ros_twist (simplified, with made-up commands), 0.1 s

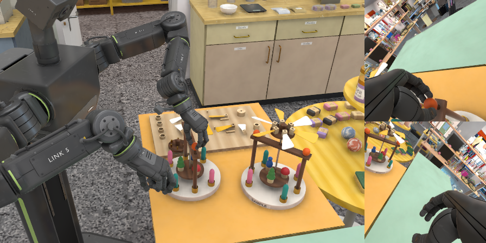R 454 -251 334, 0 0 -100, 99 17 0, 30, tips 12 18 104, 20 61 105, 6 60 105, -8 34 55, -18 33 50. L 473 64 230, 1 0 -100, -94 34 -1, 15, tips 13 -25 104, 20 -52 105, 5 -54 105, -8 -34 48, -18 -34 44. Base. Camera 668 -802 909, -22 80 -56, 97 26 -1

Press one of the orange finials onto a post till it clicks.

right_twist: {linear: {x: 0.000, y: 0.000, z: 0.000}, angular: {x: 0.00, y: 0.00, z: 0.00}}
right_gripper: {position: 0.030}
right_thumb: {thumb_x: 0.000, thumb_y: 0.000, thumb_z: 0.000}
right_index: {index_x: 0.000, index_y: 0.000, index_z: 0.000}
right_middle: {middle_x: 0.000, middle_y: 0.000, middle_z: 0.000}
right_ring: {ring_x: 0.000, ring_y: 0.000, ring_z: 0.000}
right_little: {little_x: 0.000, little_y: 0.000, little_z: 0.000}
left_twist: {linear: {x: 0.000, y: 0.000, z: -0.021}, angular: {x: -0.04, y: 0.09, z: 0.09}}
left_gripper: {position: 0.000}
left_thumb: {thumb_x: 0.000, thumb_y: 0.000, thumb_z: 0.000}
left_index: {index_x: 0.000, index_y: 0.000, index_z: 0.000}
left_middle: {middle_x: 0.000, middle_y: 0.000, middle_z: 0.000}
left_ring: {ring_x: 0.000, ring_y: 0.000, ring_z: 0.000}
left_little: {little_x: 0.000, little_y: 0.000, little_z: 0.000}
cmd_vel: {linear: {x: 0.000, y: 0.000}, angular: {z: 0.00}}
